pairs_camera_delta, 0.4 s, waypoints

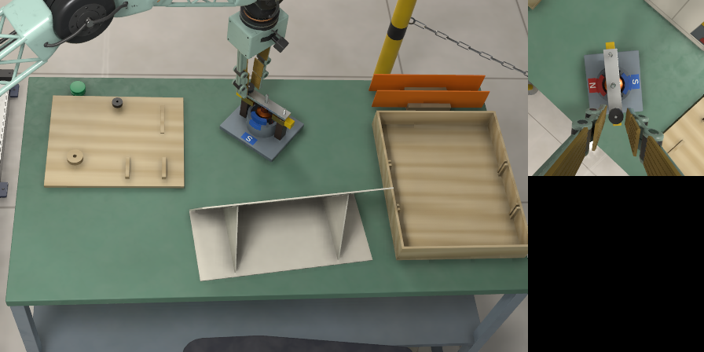R -36 -233 2069, -10 55 83, -75 51 -43, 37. Base. Camera 1740, 10 -54 -83

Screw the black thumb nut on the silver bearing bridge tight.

position x=+0 y=+0 z=+0 rotation rx=+0.6 ry=-3.1 rz=-4.7 grip=-22 | base forward=+0 left=+0 turn_left=+0.0
